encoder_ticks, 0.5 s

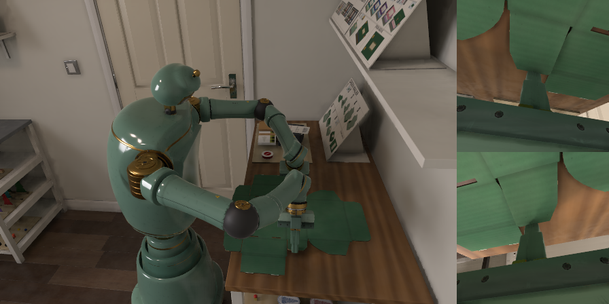R joints 98 29 -100 93 119 -127 20, 528 -215 36, 0 -44 -90, 100 0 0, 0. L joints 98 19 -100 87 122 -128 24, 531 157 35, 1 44 -90, -100 1 -1, 0. Torso joints 237. Base. Camera 485 -972 845, -16 85 -51, 99 15 -7
3162,2375,908,3107,3407,607,2276,0,3161,2267,905,3042,3432,597,2319,0,237,0,0,2048

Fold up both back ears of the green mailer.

3184,2339,881,3092,3438,582,2306,0,3183,2227,879,3013,3470,572,2342,0,236,0,0,2048
